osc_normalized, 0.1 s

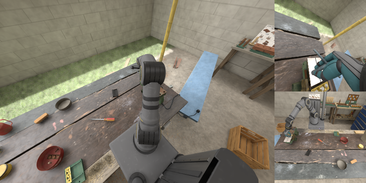R 452 -311 996, -15 13 -98, 55 -81 -19, 3, tips 13 30 104, 20 45 106, 5 46 105. Base. Head -38 52. Camera -1 111 1559, 49 -39 -78, -62 -78 0

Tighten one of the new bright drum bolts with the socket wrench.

[-0.088, -0.091, -0.001, 0.021, 0.019, -0.201, 1.00, 0.000, 0.000, 0.000, 0.000, 0.000, 0.000, 0.000, 0.000, 0.000, 0.000, 0.000, 0.000, 0.000, 0.000]
